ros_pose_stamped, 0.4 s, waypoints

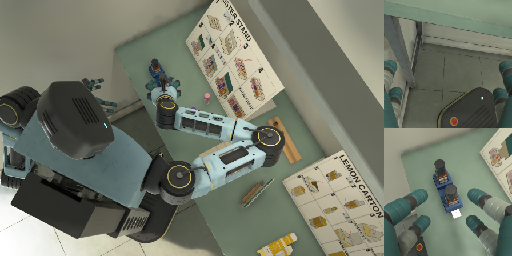R 373 -21 984, 58 41 -70, 54 -84 -4, 44, tips 19 -30 130, 19 30 131, -19 30 131, -19 -30 131. L 290 210 802, 55 -54 -64, -55 -81 21, 112, tips 19 66 131, 19 -66 131, -19 -66 131, -19 66 131. Base. Camera 5 -304 2177, 22 10 -97, 43 -90 0
right_pose: {position: {x: 0.3732, y: -0.0207, z: 0.9840}, orientation: {x: -0.887, y: -0.255, z: -0.364, w: 0.127}}
right_gripper: {position: 0.0444}
right_thumb: {thumb_x: 0.0186, thumb_y: -0.0303, thumb_z: 0.1305}
right_index: {index_x: 0.0186, index_y: 0.0302, index_z: 0.1311}
right_middle: {middle_x: -0.0186, middle_y: 0.0304, middle_z: 0.1307}
right_ring: {ring_x: -0.0186, ring_y: -0.0304, ring_z: 0.1309}
left_pose: {position: {x: 0.2899, y: 0.2095, z: 0.8018}, orientation: {x: 0.878, y: -0.226, z: 0.365, w: 0.213}}
left_gripper: {position: 0.1117}
left_thumb: {thumb_x: 0.0186, thumb_y: 0.0661, thumb_z: 0.1310}
left_index: {index_x: 0.0186, index_y: -0.0661, index_z: 0.1310}
left_middle: {middle_x: -0.0186, middle_y: -0.0661, middle_z: 0.1310}
left_ring: {ring_x: -0.0186, ring_y: 0.0661, ring_z: 0.1310}
base: {forward: 0.0000, left: 0.0000, turn_left: 0.000}

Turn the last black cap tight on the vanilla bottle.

right_pose: {position: {x: 0.3753, y: -0.0244, z: 0.9819}, orientation: {x: -0.874, y: -0.274, z: -0.383, w: 0.123}}
right_gripper: {position: 0.0452}
right_thumb: {thumb_x: 0.0186, thumb_y: -0.0305, thumb_z: 0.1305}
right_index: {index_x: 0.0186, index_y: 0.0310, index_z: 0.1311}
right_ring: {ring_x: -0.0186, ring_y: -0.0305, ring_z: 0.1309}
left_pose: {position: {x: 0.2903, y: 0.2105, z: 0.8014}, orientation: {x: 0.878, y: -0.226, z: 0.365, w: 0.213}}
base: {forward: -0.0001, left: 0.0001, turn_left: 0.000}
